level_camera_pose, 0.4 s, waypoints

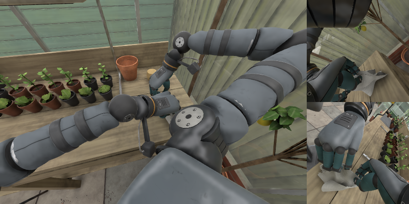R 39 341 319, 20 98 6, -93 20 -31, 0, tips 17 44 122, 21 59 125, 4 57 125, -12 52 121, -28 54 109. L 61 341 228, 13 91 39, -93 25 -28, 0, tips 17 -43 122, 20 -60 125, 4 -57 125, -12 -58 121, -28 -57 109. Camera 466, 0 77 64, 100 0 0
R510585330520598506407520469000t500500500i500500500m500500500r500500500l500500500 L515585307513591539407525472000t500500500i500500500m500500500r500500500l500500500

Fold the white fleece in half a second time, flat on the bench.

R496585327521598507407522469000t500513495i499489496m501496498 L503586305511592538407523471000t500488495i500507498m500505498
